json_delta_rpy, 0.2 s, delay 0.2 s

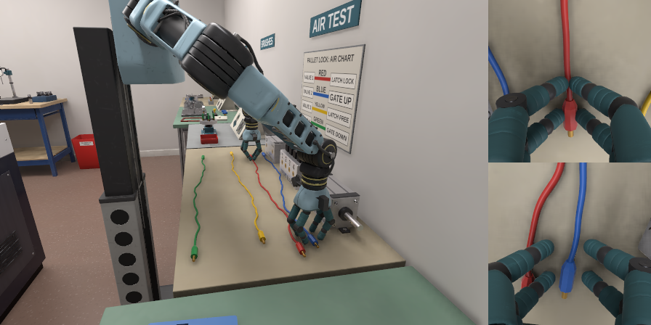R 422 -380 16, 0 0 -100, 98 19 0, 28, tips 19 -22 131, 19 21 131, -19 21 131, -19 -23 131. L 402 264 16, 0 0 -100, -100 3 0, 0, tips 19 7 132, 19 -9 132, -19 -12 130, -19 13 131. Base. Camera 155 -936 418, 16 93 -33, 98 -17 0

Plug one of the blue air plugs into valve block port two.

{"right": {"position": {"x": 1.1, "y": 1.4, "z": -0.6}, "rotation": {"roll": 0.4, "pitch": 0.0, "yaw": 1.2}, "grip": 0.23}}
